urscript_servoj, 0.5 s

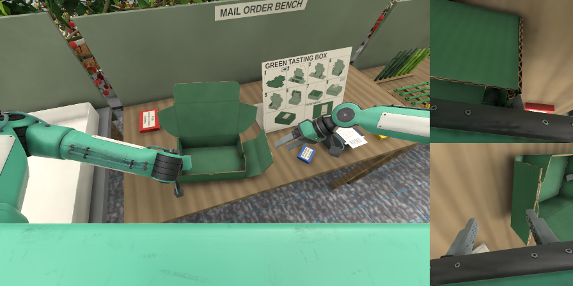R joints 95 69 -119 115 117 -41 12, 483 -256 108, 4 62 -79, -24 77 59, 74. L joints 72 39 -111 130 25 -85 108, 458 139 32, 54 4 -84, -8 100 0, 8. Torso joints 637. Base. Head 0 55. Camera 125 -1 637, 57 0 -82, 0 -100 0
servoj([1.6569, 1.2111, -2.0825, 2.0073, 2.0351, -0.7241, 0.2118]) # right
rq_move(85) # right
servoj([1.2527, 0.6773, -1.9356, 2.2637, 0.4397, -1.4749, 1.8869]) # left
rq_move(235) # left
set_torso([0.637])
set_base([0.000, 0.000, 0.0000])
set_head([-0.0005, 0.9599])

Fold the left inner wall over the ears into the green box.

servoj([1.5348, 1.2195, -2.0617, 1.9510, 2.2201, -0.6130, 0.1527]) # right
servoj([1.2437, 0.6774, -1.9426, 2.2480, 0.4367, -1.4588, 1.8846]) # left
rq_move(244) # left
set_torso([0.636])
